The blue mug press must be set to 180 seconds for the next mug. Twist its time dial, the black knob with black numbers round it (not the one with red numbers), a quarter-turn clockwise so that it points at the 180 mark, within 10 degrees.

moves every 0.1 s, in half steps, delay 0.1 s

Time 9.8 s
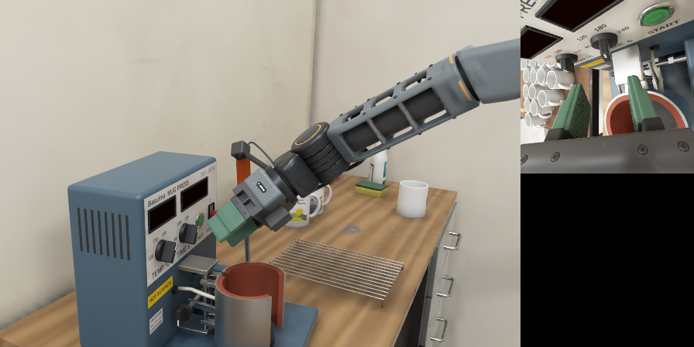C515 R492571416425564485526550582044e599501387

R572458469
R558464473500498500500
R538478483
hold
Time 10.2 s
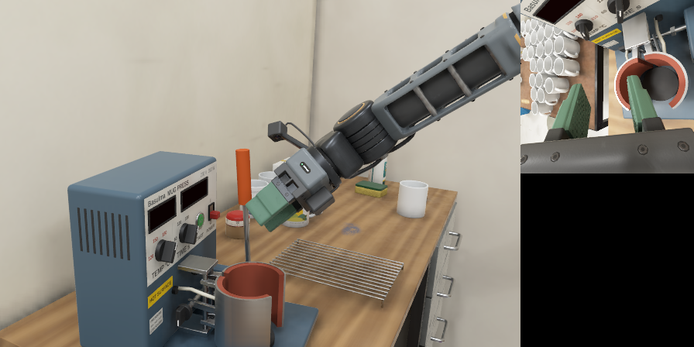C515 R505562411424564485526550583044e609487381

hold
hold
hold
hold
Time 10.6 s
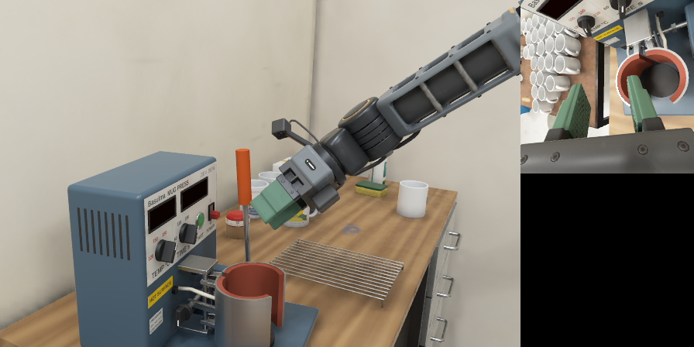C515 R506561410425564485526550583044e611485380

hold
hold
hold
hold
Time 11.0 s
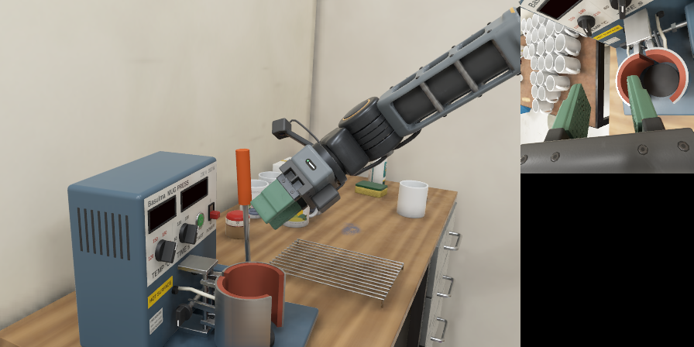C515 R506561410425564485526550583044e611485380

hold
hold
hold
hold
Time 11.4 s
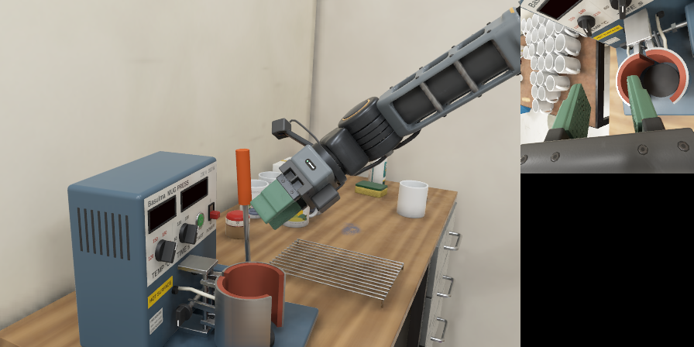C515 R506561410425564485526550583044e611485380

done
